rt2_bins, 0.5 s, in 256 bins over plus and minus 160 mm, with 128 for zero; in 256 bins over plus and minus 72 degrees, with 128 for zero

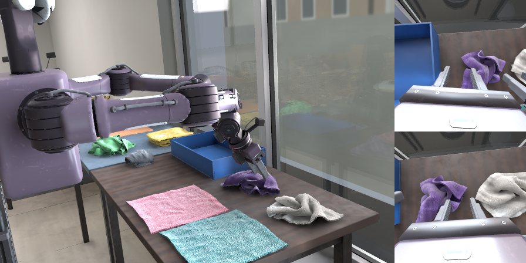R 684 -52 86, 50 0 -87, 0 -100 0, 47. L 714 106 111, 48 -8 -87, -17 -98 0, 50. Base. Camera -3 -1050 544, 42 87 -25, 89 -45 -8

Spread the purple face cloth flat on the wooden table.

0 139 132 96 128 128 128 147 137 141 116 128 130 118 167 128 128 128
